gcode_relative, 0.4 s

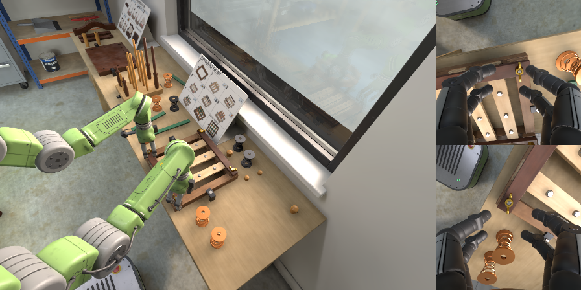R 496 37 103, 0 1 -100, 83 56 1, 59, tips 19 -33 146, 18 43 147, -18 28 145, -18 -43 147. L 478 308 99, 0 0 -100, 21 98 0, 43, tips 18 33 146, 18 -26 146, -18 -33 147, -18 26 145. Base. Camera 306 -368 911, 42 51 -75, 83 -54 9

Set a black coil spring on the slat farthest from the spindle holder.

T1 G91 G1 X25.4 Y-54.5 Z5.6 A0.1 B0.1 C29.4 S74.0
T1 M100 (thumb) 0.0 -1.8 0.6
T1 M100 (index) 0.0 -1.9 0.2
T1 M100 (middle) 0.0 3.2 0.5
T1 M100 (ring) 0.0 1.9 0.2
T2 G91 G1 X-14.7 Y-86.9 Z5.0 A0.0 B0.0 C0.0 S45.7
T2 M100 (middle) 0.0 1.0 0.0
